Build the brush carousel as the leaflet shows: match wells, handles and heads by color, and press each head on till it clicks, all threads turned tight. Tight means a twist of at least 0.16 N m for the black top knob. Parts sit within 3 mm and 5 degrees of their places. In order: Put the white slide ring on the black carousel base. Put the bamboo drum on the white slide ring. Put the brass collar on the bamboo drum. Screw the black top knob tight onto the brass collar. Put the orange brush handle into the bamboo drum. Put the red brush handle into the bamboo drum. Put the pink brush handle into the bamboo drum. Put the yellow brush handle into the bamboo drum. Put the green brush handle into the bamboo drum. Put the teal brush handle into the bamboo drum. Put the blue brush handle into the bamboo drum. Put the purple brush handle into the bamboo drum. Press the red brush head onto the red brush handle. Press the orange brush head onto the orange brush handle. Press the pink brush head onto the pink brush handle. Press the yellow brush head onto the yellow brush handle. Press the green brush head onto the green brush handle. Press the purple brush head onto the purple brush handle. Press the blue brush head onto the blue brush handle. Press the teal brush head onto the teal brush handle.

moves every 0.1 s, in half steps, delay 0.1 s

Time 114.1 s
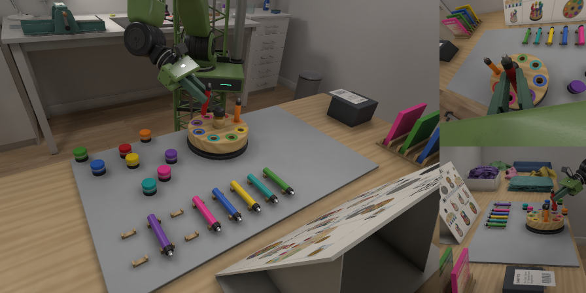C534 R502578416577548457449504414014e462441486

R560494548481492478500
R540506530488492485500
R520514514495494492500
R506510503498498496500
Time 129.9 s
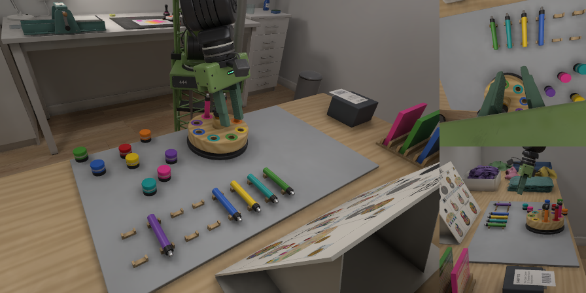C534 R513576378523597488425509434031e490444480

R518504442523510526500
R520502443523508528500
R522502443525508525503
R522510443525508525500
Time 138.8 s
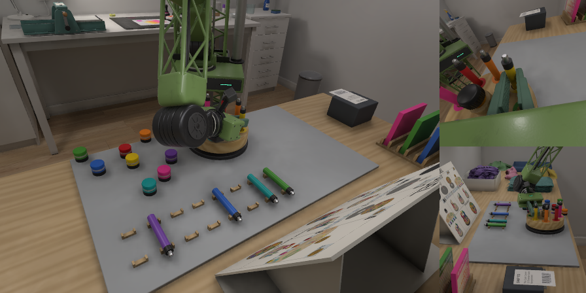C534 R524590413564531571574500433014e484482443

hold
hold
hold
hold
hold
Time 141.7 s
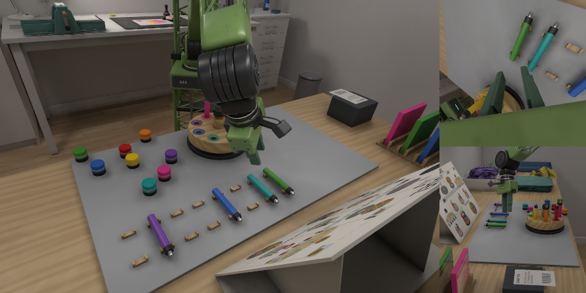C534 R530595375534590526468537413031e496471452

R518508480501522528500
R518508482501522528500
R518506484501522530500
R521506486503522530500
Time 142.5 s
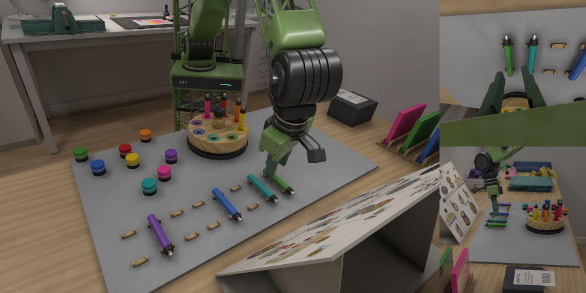C534 R538598368501597523427516433034e513476450

R523506487503520528500
R519508490501518524500
R510514497500512516500
R502522504501506508500
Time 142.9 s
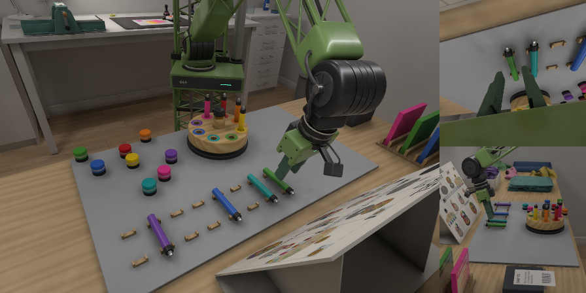C534 R543599365485596525416502445034e522484447

R500518504
R500508502
R498500500500500500500
hold
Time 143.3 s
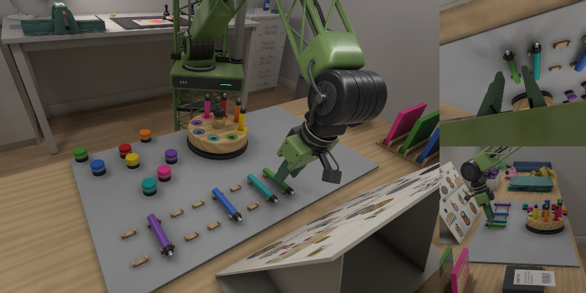C534 R543602366484595526415500447034e524486446

hold
hold
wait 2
R497518506500500500497
R495534511500500500494
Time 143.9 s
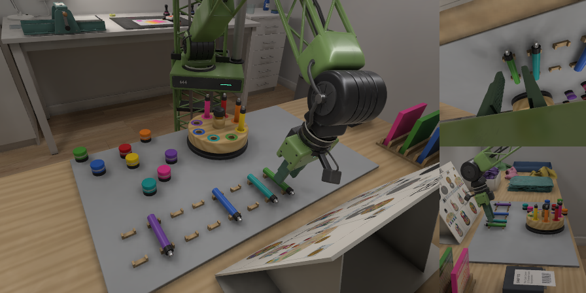C534 R543602366484595526415500447034e524486446

R493538511
R493532511
R497518506
R500506502
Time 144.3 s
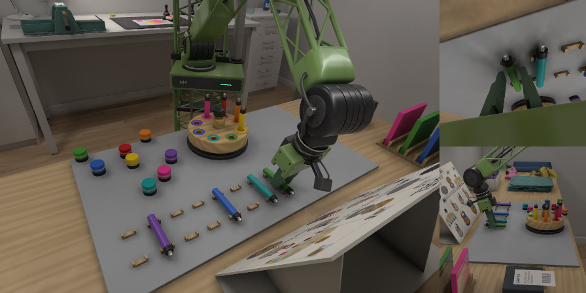C534 R541610368484595526415500447028e524487445

hold
R500500500500500500472
hold
hold
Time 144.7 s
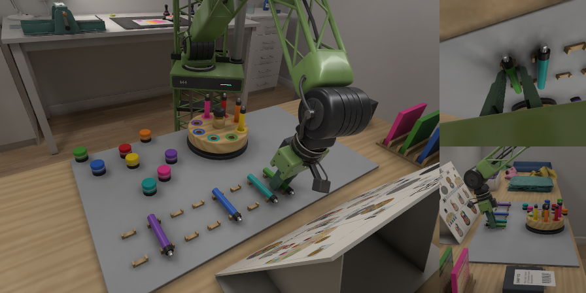C534 R541611369484595526415500447028e524487445

hold
hold
hold
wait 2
R500478500
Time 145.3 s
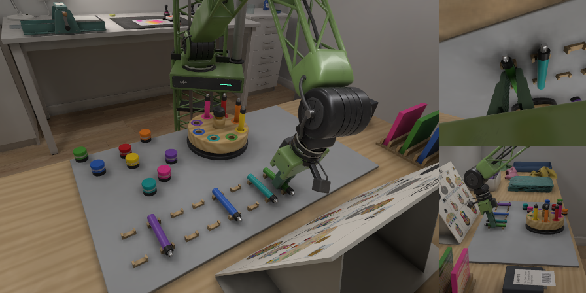C534 R541611369484595526415500447014e524487445

R498456502500498496500
R493454509494492487500
R487466513489486477500
R486474516487484471500
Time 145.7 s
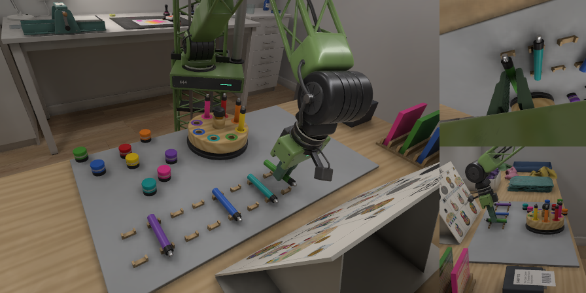C534 R541604369487596524417503444014e522482448

R486478516486484469500
R486478518486482469500
R486476518487482471500
R486476518487484471500
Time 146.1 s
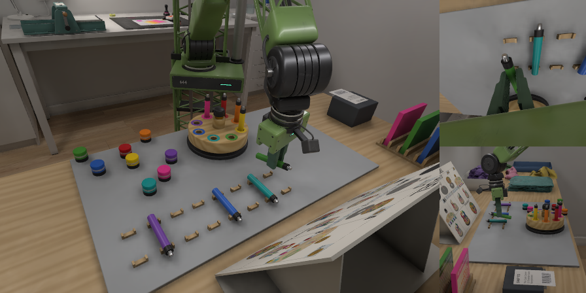C534 R538599373507599514427514433014e512469456

R486478518486484469500
R486476520486482469500
R486476520486482469500
R486476520486482469500
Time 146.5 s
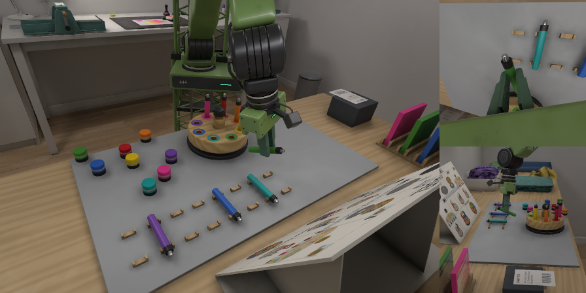C534 R535593377528596505441521422014e502460463

R486476520486482469500
R488478519486482469500
R486480522487482471500
R484482522487482471500
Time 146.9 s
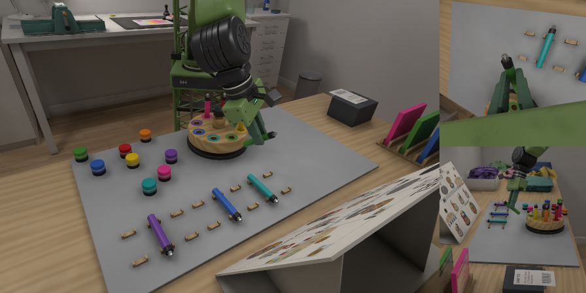C534 R532588382549587500458524413014e493455467

R484486522488482469500
R484488522488482469500
R484486522486482469500
R485486524486482469500
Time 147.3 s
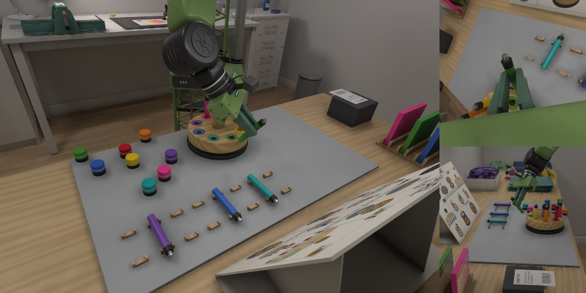C534 R528585387567574500475522406014e485454467

R485486524486482469500
R483486524486482469500
R483484524486482469500
R483486524489482471500
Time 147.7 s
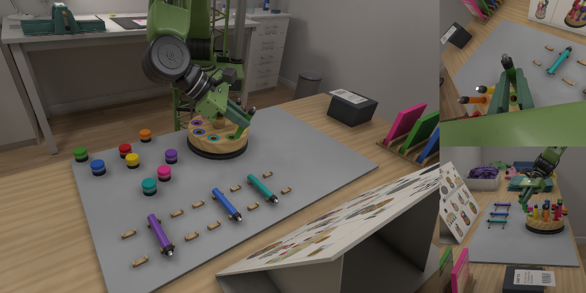C534 R525581392582557503493515401014e476457465

R483486526489482471500
R483486524489484471500
R484490522489486475500
R489502513492490483500
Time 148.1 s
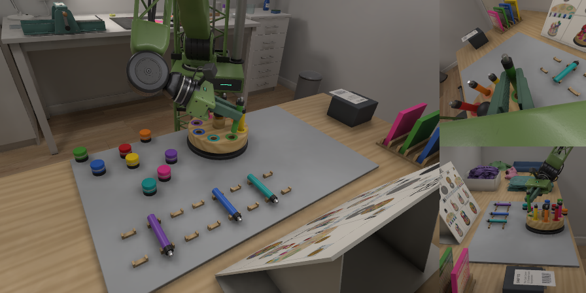C534 R521578398592539509508505400014e470461461

R495512507497494490500
R498514502
R498506502500498498500
hold
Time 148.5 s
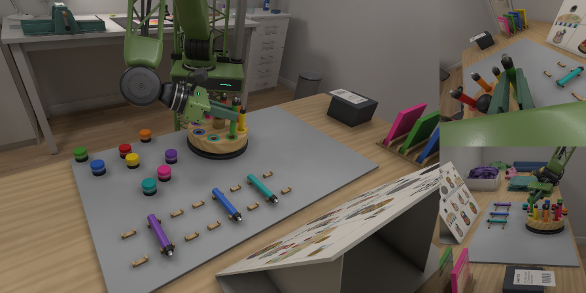C534 R519580400594531513513500401014e467465457

hold
hold
hold
hold
R500510500
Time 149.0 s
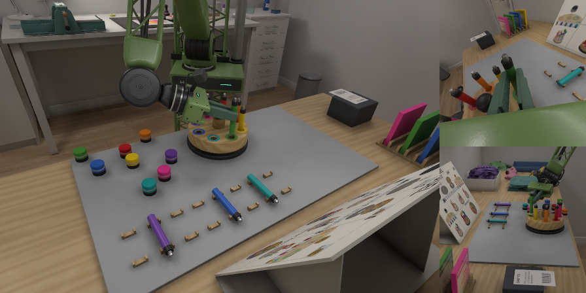C534 R519580400594530513514500401014e467466457

R500520502
R502522500
R500520500
R500524500
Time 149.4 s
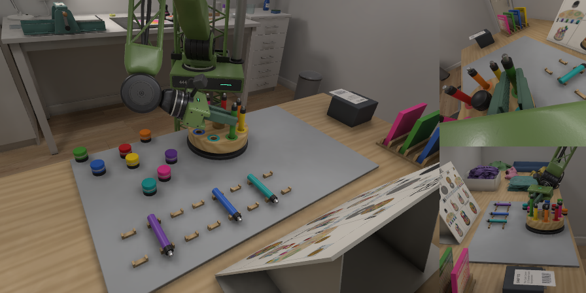C534 R519584400594530513514500401014e467468455

R500528500
R500526500
R500520500
R500510502
